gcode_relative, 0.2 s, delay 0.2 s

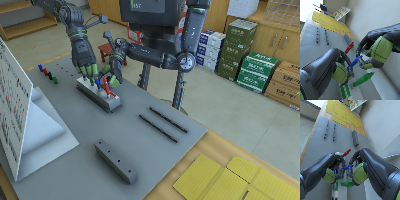R 466 -85 941, -3 5 -100, 79 61 1, 0, tips 15 36 106, 19 57 108, 7 45 63, -10 43 56, -22 41 51. L 469 -85 898, 78 -48 -39, -53 -85 0, 0, tips 18 -36 107, 19 -57 109, 7 -45 63, -11 -43 56, -22 -41 51. Base. Camera 981 315 1361, -71 -26 -66, -32 95 -3

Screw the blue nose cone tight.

T1 G91 G1 X0.0 Y0.0 Z0.0 A0.1 B-0.1 C-5.4 S0.0
T2 G91 G1 X0.0 Y0.0 Z0.0 A0.0 B0.0 C0.0 S0.4
